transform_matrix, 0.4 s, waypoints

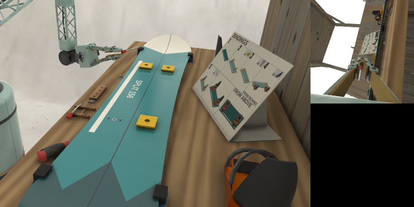R 585 -365 46, -32 -91 26, -9 -25 -97, 12. Base. Camera -761 -725 483, 88 10 -46, 15 -99 7
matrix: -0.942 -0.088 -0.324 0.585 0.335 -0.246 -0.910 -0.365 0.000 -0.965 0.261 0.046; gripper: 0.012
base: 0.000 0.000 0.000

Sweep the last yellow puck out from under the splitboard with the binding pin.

matrix: -0.966 -0.072 -0.249 0.496 0.259 -0.252 -0.932 -0.371 0.004 -0.965 0.262 0.046; gripper: 0.000
